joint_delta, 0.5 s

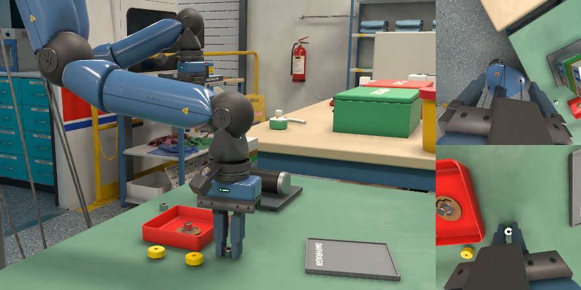R joints 26 13 69 0 -82 -92, 462 -402 15, 0 1 -100, 91 -41 0, 16. L joints -8 -1 116 0 -113 26, 415 170 178, 3 0 -100, 31 -95 1, 94. Torso joints 801. Base. Camera 386 -1166 347, 7 98 -20, 100 -7 0

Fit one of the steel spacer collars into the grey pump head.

R443470622499409553492 L501500500500500499500
